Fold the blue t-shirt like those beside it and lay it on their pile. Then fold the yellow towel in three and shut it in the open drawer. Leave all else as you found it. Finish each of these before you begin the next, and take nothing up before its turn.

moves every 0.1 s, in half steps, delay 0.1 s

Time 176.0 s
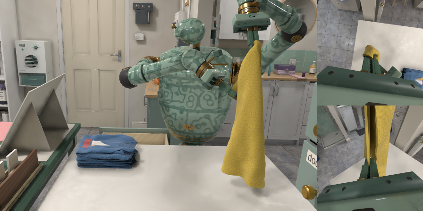C515 R570555487573552455452491413003e472551544 L580515476510590457401513505003e634496528

R455494507501502514500 L486498501501524488500
R455494507501500514500 L486496501499524488500
R453494507501500514500 L486496501499524488500
R453494507500502516500 L486496501499524488500
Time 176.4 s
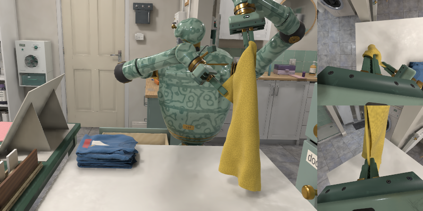C515 R561553488567559455453487413003e466545545 L576515476509589456405521522003e632497526

R455494505500502516500 L488496499499524488500
R455492505500502516500 L488494499499524486500
R455490505502500516500 L488496499499524486500
R453490505503500514500 L488494499499522486500e485508488
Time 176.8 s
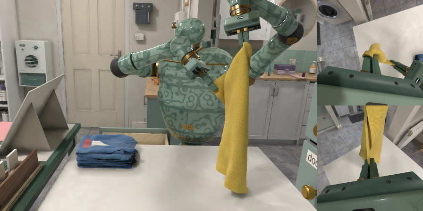C515 R552551489560565454453482413003e462540548 L572516477509589456412528539003e629498524

R453490505501502514500 L490494497499522486500
R453490505500502516500 L490494497499524486500
R453490507502502516500 L492494497497524486500
R455490507502502516500 L492494497497524486500
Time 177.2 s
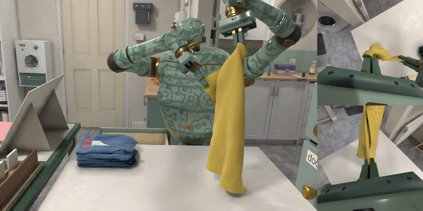C515 R544548490553571454455478414003e458535550 L568517477508589456422533554003e626499522

R455488505500502516500 L492494495497524486500e490492503
R455486503500502516500 L493494493498524484500
R455484503502502516500 L494492495498522484500
R455484505502502516500 L494492495498522484500
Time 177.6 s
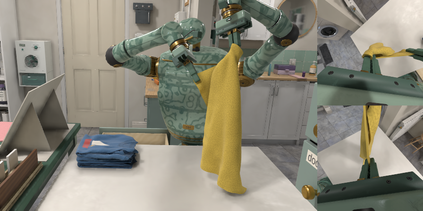C515 R536544491546576454456474414003e456529553 L565517477507589455436538567003e623499521

R455484503502502516500 L495494493498522484500
R453482503500502518500 L497494494496522483500e492496501
R453482503500502518500 L497494494496524483500
R455480505500502516500 L497494494498524484500
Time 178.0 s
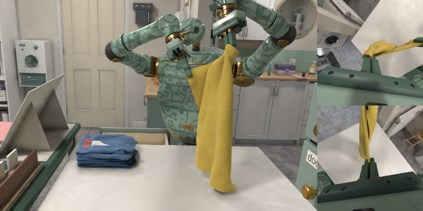C515 R529540491538580454459470414003e455524555 L561517477506589455452542577003e620500520

R457480504502502516500 L497496492498522484500
R458478502502502516500 L495496491496522483500
R460478502502502518500 L497496492496522483500e490498501
R460476502500502518500 L499496494498522484500e491494505
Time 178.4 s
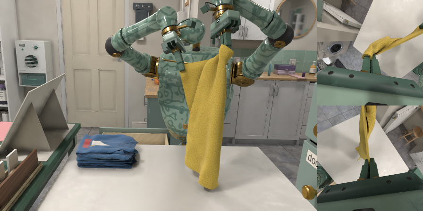C515 R522535491530584454461467414003e455519557 L557517477505589455471545585003e617501519

R460474502500502518500 L499496494498520484500
R460474502502504516500 L497498492496520483500
R460474502502504516500 L497498490496522483500
R462472502500504518500 L499500490498522484500
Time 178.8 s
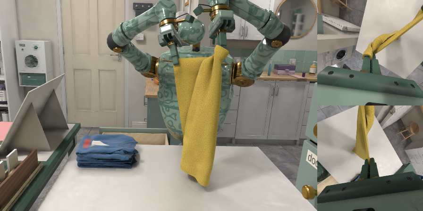C515 R516530491521587455464463414003e457513559 L554518477504589455489546588003e614501518

R462472500500504518500 L499500490498522484500e490500499
R464470500500504516500 L501500490496520483490e492492503
R464470500500502516500 L499500490496520483500
R464468500500502518500 L499500492498520482500
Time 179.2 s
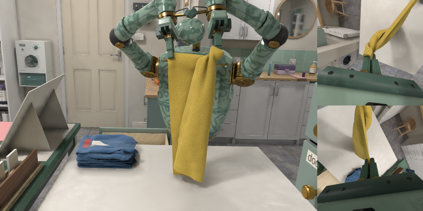C515 R512524490512588454467460414003e459509560 L550518477503589454509545589003e612501518

R466470500500504516500 L501502490498518484500
R468472501501504514500 L503502488497514486500
R472478501501504512500 L507504489497510488500
R476482502499504510500 L511504489497506488500
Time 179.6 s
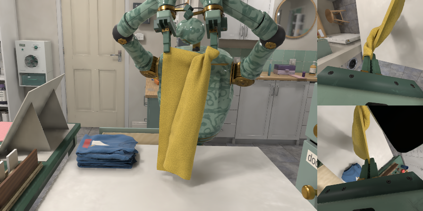C515 R508520490504589455471458414003e462505561 L547518477502589455525543586003e609502517

hold
L515502490
R483494504500502504500
hold
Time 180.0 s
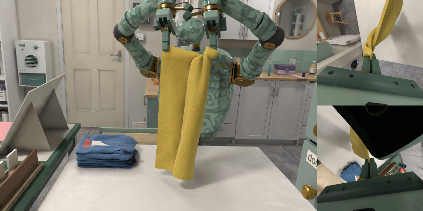C515 R507519490502589455471457414003e463503562 L547518477502589455529543585003e608502517

R486492503
hold
R486494503
hold
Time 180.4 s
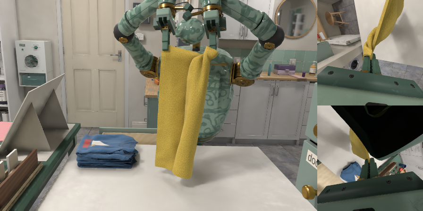C515 R507519490502589455472457414003e464503562 L547518477502589454529543585003e608502517

hold
hold
hold
hold
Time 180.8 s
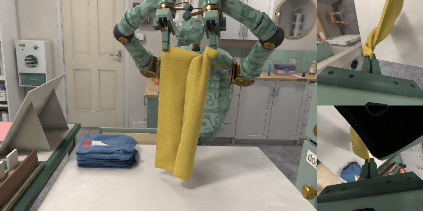C515 R507519490502589455472457414003e463503562 L547518477502589454529543585003e608502517

hold
hold
hold
hold
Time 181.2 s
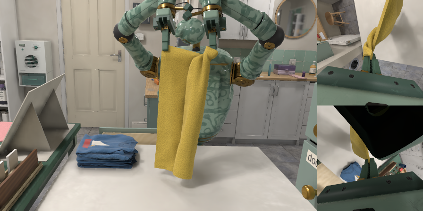C515 R507519490502589455472457414003e463503562 L547518477502589454529543585003e608502517

hold
hold
hold
R492494501 L511502493
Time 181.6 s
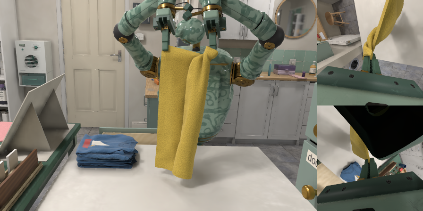C515 R507519490502589455472457414003e463503562 L547518477502589455529543585003e608502517

R496494500 L507502495
R500494498 L502502496
R502494498 L500502498
R500496500 L500502498
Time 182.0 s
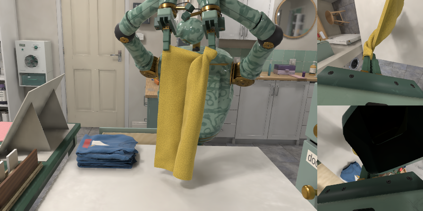C515 R508519489501589455471457414003e465503561 L546518477504589454529543585003e607502517

hold
hold
hold
hold
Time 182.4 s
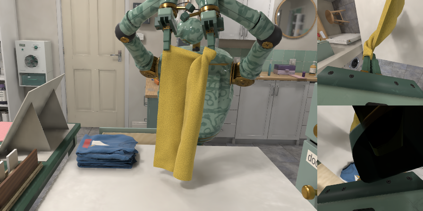C515 R508518489500589455471457414003e465503561 L545518476504589454529543585003e606502517

hold
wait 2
L498500502
L492502503498498498530
hold
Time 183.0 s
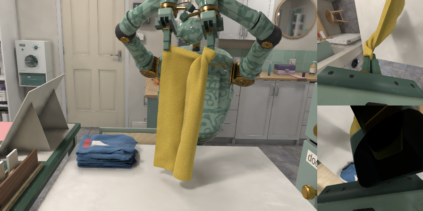C515 R508518489500589455471457414003e465503561 L545518477505588454529543585006e605502517

L498500502
L500498502500500500500
hold
hold
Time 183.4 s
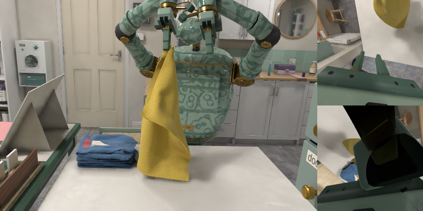C515 R507518489500589455471457415003e465503561 L544518477505588453529543585033e604501517

hold
hold
R504498500502500500500 L508498501502502504500
R504496500504502502500 L514498499505504509505
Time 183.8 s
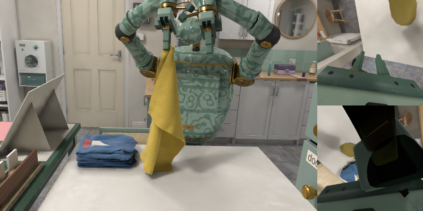C515 R507518489500589455471457415003e465503561 L544518477505588453529543585033e604501517

R508492499505504507500 L524498498511506511500
R508492499507504509500 L532496497514508516508
R510490499509504509500 L538494498516508520500
R510488499509506509500 L542494498518510522504
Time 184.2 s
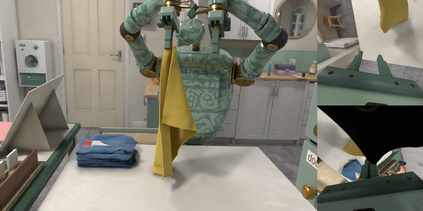C515 R509517489495591459471460413003e470501561 L549518476494592460529539587043e611504516

R510488499509506511500 L542496498520510522500
R510490499509506511500 L540500500520510522503
R508490501509506509500 L530510505520508524500
R506492501507506507500 L519520510518506524500
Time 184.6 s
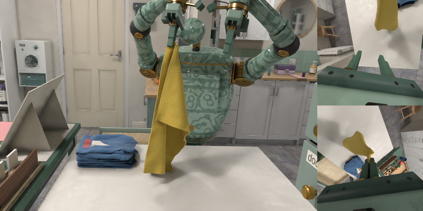C515 R511515488487593466470464412003e481498560 L558518476477594474530532590050e622509514

R504494502503502506500 L509524511515500526500
R502496502502502504500 L503524512515498528500
R500496502502502504500 L499528514515496530500
L497532514515496528500e539562492
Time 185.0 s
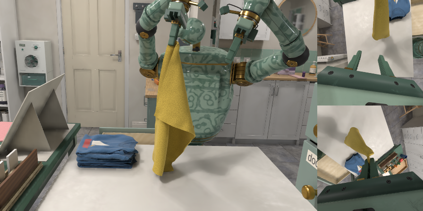C515 R511514488483594469469465411003e488498559 L559523478458590485524527593050e631518512

R500496500502500502500 L495534514515494528500
R500496502502500502500 L492536515515494528500
L492536517515496530500
R500498502500502504500 L494536517515496530500
